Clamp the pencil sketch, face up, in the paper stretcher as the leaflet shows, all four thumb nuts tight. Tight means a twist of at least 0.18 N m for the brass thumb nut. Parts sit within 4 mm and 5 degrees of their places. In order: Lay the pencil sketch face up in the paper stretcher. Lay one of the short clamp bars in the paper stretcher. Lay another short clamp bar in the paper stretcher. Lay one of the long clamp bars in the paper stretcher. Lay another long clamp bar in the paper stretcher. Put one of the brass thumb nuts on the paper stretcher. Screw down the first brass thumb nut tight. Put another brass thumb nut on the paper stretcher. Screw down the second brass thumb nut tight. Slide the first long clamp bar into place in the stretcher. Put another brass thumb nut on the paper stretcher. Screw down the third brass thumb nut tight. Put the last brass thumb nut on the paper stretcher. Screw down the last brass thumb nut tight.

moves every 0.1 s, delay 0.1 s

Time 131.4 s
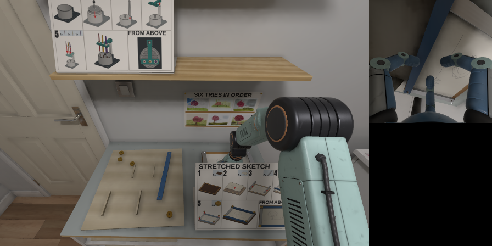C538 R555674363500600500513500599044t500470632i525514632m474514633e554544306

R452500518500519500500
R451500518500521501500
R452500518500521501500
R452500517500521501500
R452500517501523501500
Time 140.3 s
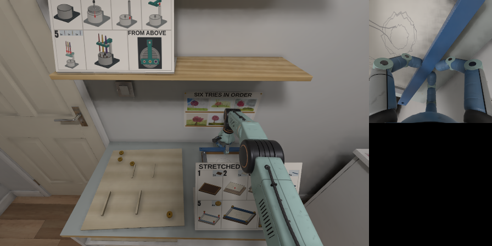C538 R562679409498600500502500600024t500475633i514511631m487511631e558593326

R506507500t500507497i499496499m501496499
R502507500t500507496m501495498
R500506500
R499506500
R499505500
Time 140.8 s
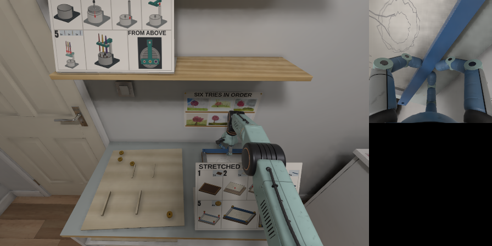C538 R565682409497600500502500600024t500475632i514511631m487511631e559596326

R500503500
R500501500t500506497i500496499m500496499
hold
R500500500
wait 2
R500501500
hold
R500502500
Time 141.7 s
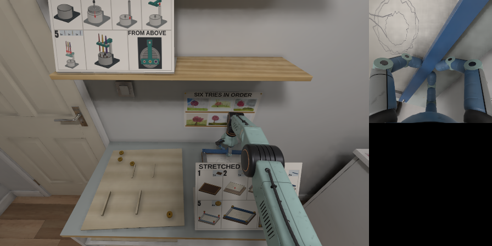C538 R564684409497600500502500600024t500475632i514511631m487511631e559597326

hold
R500502500
Rt500507497i499496499m501495498
Ri499495499
Rm502495498
Rt500508496i497494498m503494497
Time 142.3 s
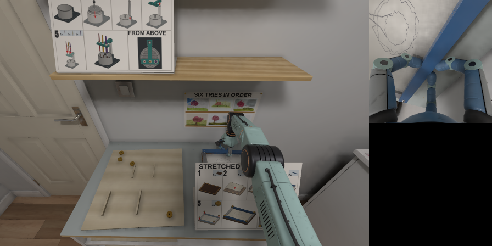C538 R564684409497600500502500600024t500475632i514511631m487511631e559598326

R500501499t500510495i496494497m505493496
R500500499
R501499500500499499500
R502498500i496493497
R501496499500499499500
R501495499500500498500
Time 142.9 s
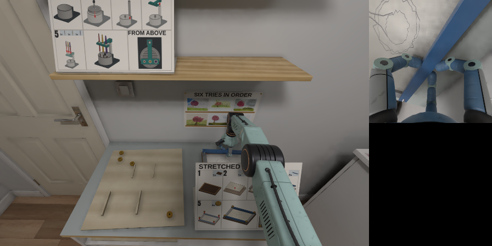C538 R565684409498600500501500600022t500475632i513511631m488511631e559597326

R502495500500500498500
R502497500t500509496i495494495m504494495
R502497500500499499500
R502498499
hold
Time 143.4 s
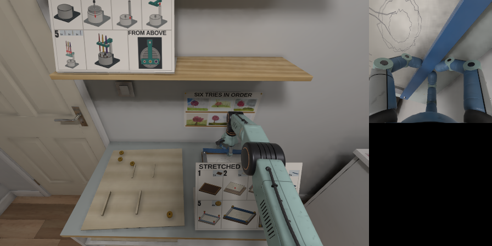C538 R565682409501600500501500600021t500475633i512511630m489511630e559595326

R500500500
R499500501i498494497m502494497
R498499500
R497499500
R497499500
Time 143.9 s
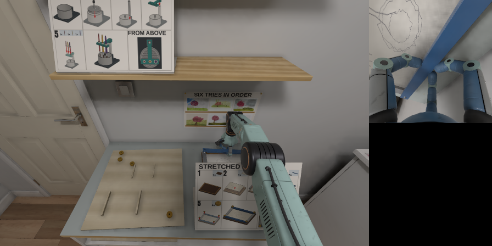C538 R565682408501600500500500600021t500475633i511511630m489511630e558594326

R499500500
R500500500
R501501500t500510495i499493498m502493497
R501502500
R501502500
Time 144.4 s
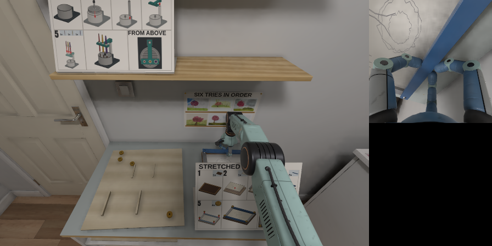C538 R565683409501600500500500600021t500475633i511511630m489511630e558594326

R501502500
hold
hold
hold
R500499500500500499500
hold
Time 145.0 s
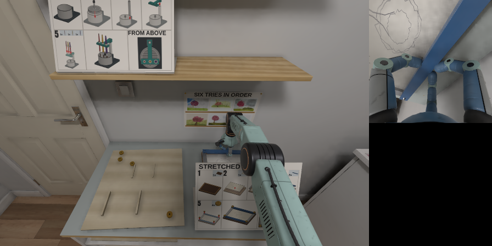C538 R565684409501600500500500600021t500475633i511511630m489511630e558595326

R501497500500500499500
R502496499500500499500t500510494i500492497m501492497
R503496499500500498500
R503497500
R503497500500500499500
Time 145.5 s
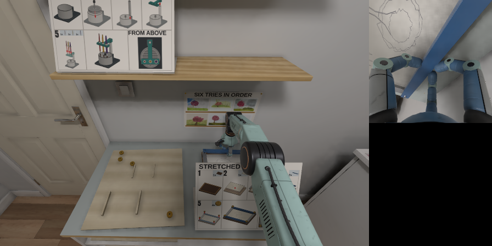C538 R565682409504600500500500600021t500475633i511510630m490510630e558594326

R504497500500500499500
R503498500i499493498m499493498
R502500500
R500500500
R499500500
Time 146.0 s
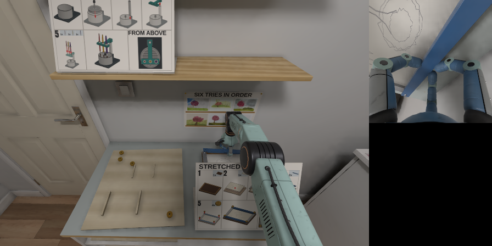C538 R566682409504600500501500600021t500475633i512510630m490510630e558594326

R498499500
R497499500
R496499500
R496500500
hold
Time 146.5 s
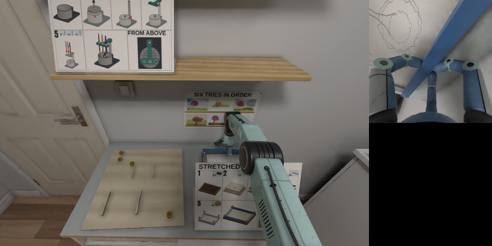C538 R565682409505600500501500600021t500475633i511510630m489510630e557594326

Ri501493498m501492497
R499499500
R500499500
R501500500
R501502500
R500503500
R500502500
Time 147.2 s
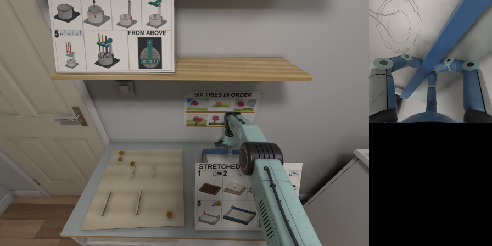C538 R565683409505600500500500600021t500475633i511510630m489510630e557595326

hold
hold
R500501499t500511493i501492498m500492498
hold
R500501500
hold
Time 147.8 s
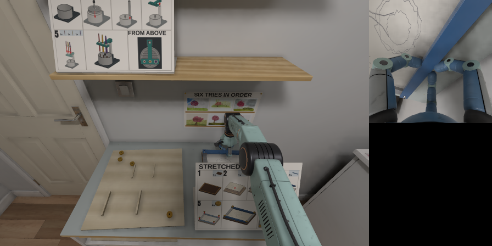C538 R565684408505600500501500600021t500475632i511510630m489510630e557595326

hold
R500500500
hold
hold
R500500500
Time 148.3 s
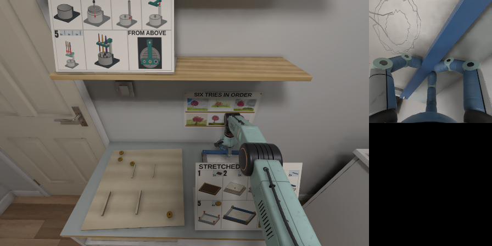C538 R565684409505600500501500600021t500475632i511510630m489510630e557595326

R500501500
R500502500i502492498
R500503500t500509495i501494499m500495499
Rt500503499i500498500m500498500
Rt500499500i501501500m499501500
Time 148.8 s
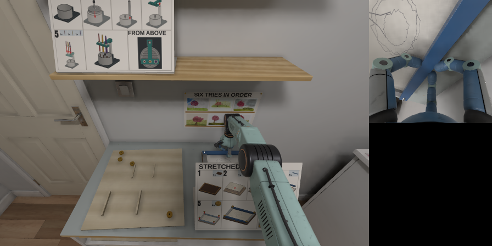C538 R565686409505600500501500600021t500474632i512510631m489510630e557597326

Rt500497500i503502500m497502500
Rt500495499i505503500m495503500
Rt500494499i511504501m488504501
Rt500498500m490503502
Rt500502500i507501501
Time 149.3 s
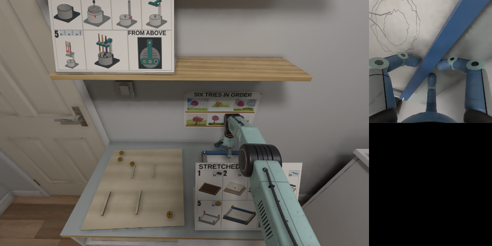C538 R565686409505600500500500600036t500468632i519514631m482513631e557597326

Rt500504500i503500501m496500501
Rt500503500i502500501m498500501
Ri501500501
R500499500t500501500
R500497500
R500494500
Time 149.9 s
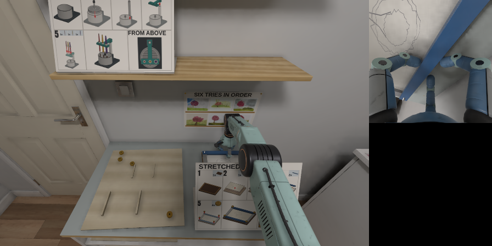C538 R565685409505600500500500600040t500472632i524514633m476514632e557596326

R500488500500500501500
R500483499500500502500
R498480496500499503500
R494480492500498503500
R487484486500496502500
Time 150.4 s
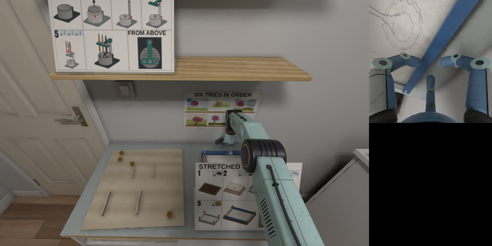C538 R564678408502600500500500600040t500472632i524514633m476514632e558589325

R479489478499493501500
R469494472499489500500
R461498469500487500500
R456500469500485500500
R455500469499483500500
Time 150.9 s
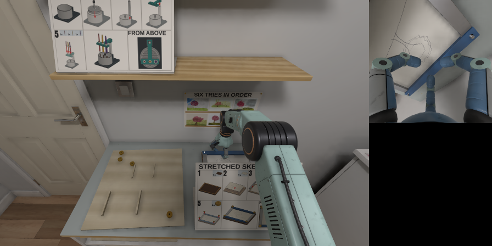C538 R551673396500600501484499599040t500472632i524514633m476514632e551568320

R455500470499483500500
R456500470499483501500
R457500469499482501500
R458500469499482500500
R460500468500482500500
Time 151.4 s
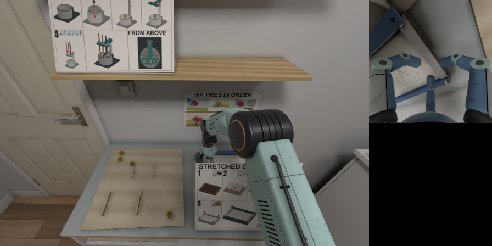C538 R526673379500600500453500588040t500472632i524514633m476514632e539555313

R461499466500482500500
R464499465499483500500
R465500464499482500500
R467500462499482501500
R469500460499483501500
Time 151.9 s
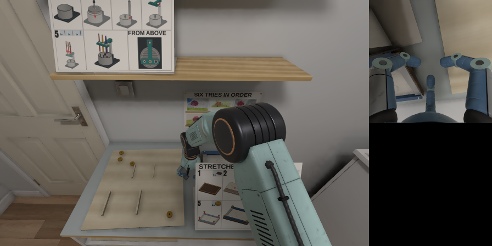C538 R505673361501600500426500567040t500472632i524514633m476514632e528547305

R471500458500482500500
R473500456500482500500
R475501453499483500500
R477501453499483500500
R481503458499485500500
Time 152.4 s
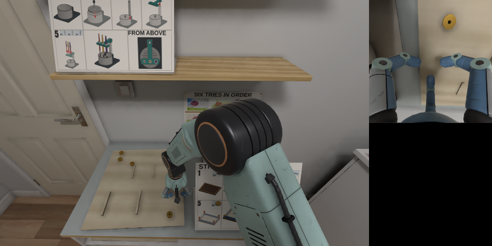C538 R490673337500600500408500539040t500472632i524514633m476514632e519540295

R486505466499489500500
R491510478500493501500
R495513488500496501500
R498514494
R500513499
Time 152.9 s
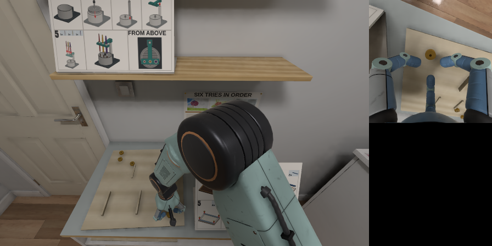C538 R483677322500600500402500522040t500472632i524514633m476514632e512539290

R500509501
R500506500
hold
hold
hold
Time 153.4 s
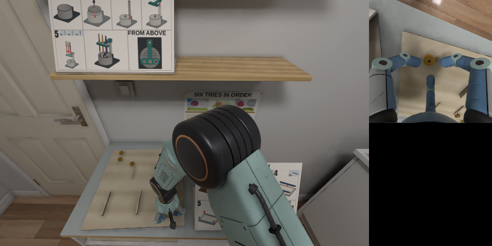C538 R483682321500600500402500521040t500472632i524514633m476514632e511542292

R500502501
R501506501
R501510500
R501513500
R500513500
R500511500
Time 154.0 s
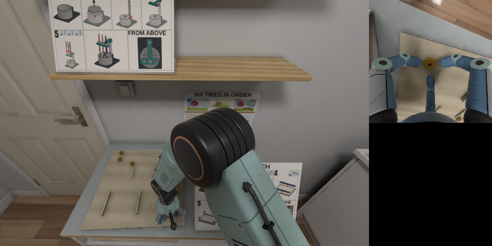C538 R483685321500600500402500521040t500472632i524514633m476514632e510544294

R500507500
R500504500
hold
hold
Rt500505500i496497500m505497500
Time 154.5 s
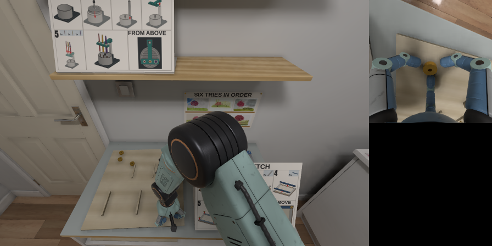C538 R483689321500600500402500521040t500472632i524514633m476514632e509547296

Rm508495500
Ri496497500m504497500
Rt500503500i495497500m504497500
Ri495498500m503498500
Rt500503500i496498500
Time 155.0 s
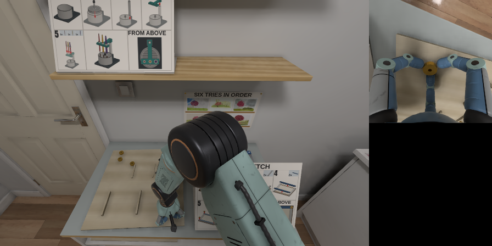C538 R483689321500600500402500521027t500478632i519510633m482510633e509547296

Rt500503500
Rt500500499i497498498m502499498
Rt500503497i493496495m507496495
Rt500506496i490494493m510494493
Rt500507496i490494493m510494494
Ri491495495m509495495
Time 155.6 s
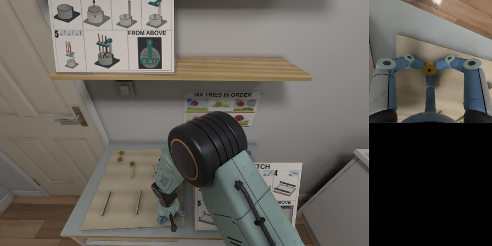C538 R483689321500600500402500521021t500479632i515509632m485508631e509547296

Rm508495495
hold
hold
R500496500
R500491500
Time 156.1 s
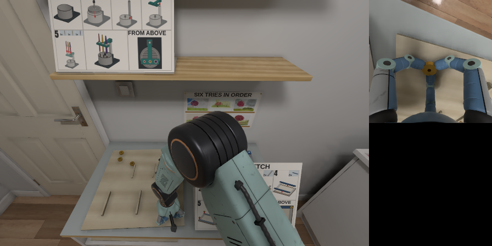C538 R483689321500600500402500521020t500480631i515508632m486508631e509546295

R500483500
R500477500
R500474504
R500474510
R501480520
